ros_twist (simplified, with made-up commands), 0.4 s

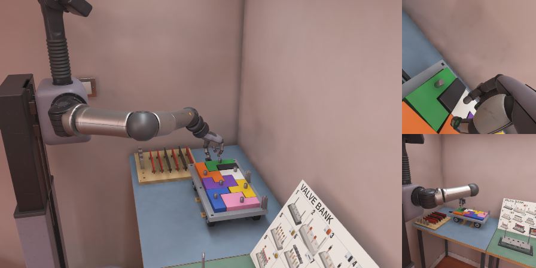R 576 -90 154, 2 1 -100, 100 1 2, 15, tips 13 20 104, 13 58 105, 6 36 62, -8 34 55. Base. Camera 232 -1395 873, 20 88 -42, 98 -22 1

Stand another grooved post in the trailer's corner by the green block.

twist: {linear: {x: -0.176, y: 0.147, z: -0.032}, angular: {x: -0.01, y: 0.01, z: 0.00}}
gripper: {position: 0.015}
thumb: {thumb_x: 0.000, thumb_y: 0.000, thumb_z: 0.000}
index: {index_x: 0.000, index_y: 0.000, index_z: 0.000}
middle: {middle_x: 0.000, middle_y: 0.000, middle_z: 0.000}
ring: {ring_x: 0.000, ring_y: 0.000, ring_z: 0.000}
cmd_vel: {linear: {x: 0.000, y: 0.000}, angular: {z: 0.000}}
